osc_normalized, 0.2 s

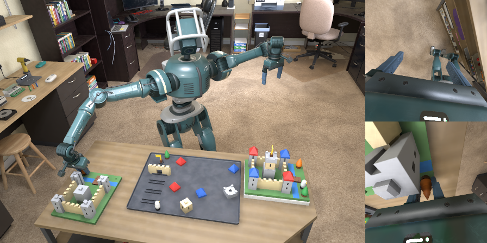R 123 -720 32, -21 23 -95, -74 -68 0, 26. L 358 342 315, 0 0 -100, 0 -100 0, 110. Base. Camera 1262 -794 1006, -71 42 -57, 54 84 -5

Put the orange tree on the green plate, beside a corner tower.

[0.001, 0.000, 0.006, 0.000, 0.000, 0.000, 0.71, 0.000, 0.000, 0.000, 0.000, 0.000, 0.000, -1.00, 0.000, 0.000, 0.000]
